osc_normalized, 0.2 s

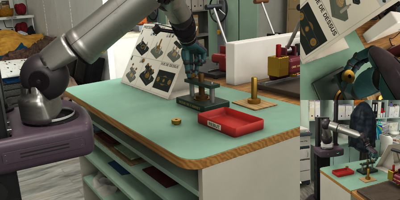R 599 235 107, -1 -2 -100, 77 64 -2, 21, tips 16 29 124, 23 65 125, 5 65 125, -10 40 59, -21 40 53. Camera -53 -908 382, 38 89 -27, 91 -41 -7

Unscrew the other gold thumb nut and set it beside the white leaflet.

[0.002, 0.000, 0.001, 0.002, -0.004, 0.544, 0.87, 0.000, 0.000, 0.000, 0.000, 0.000, 0.000, 0.000, 0.000, 0.000, 0.000, 0.000, 0.000, 0.000, 0.000, 0.000]
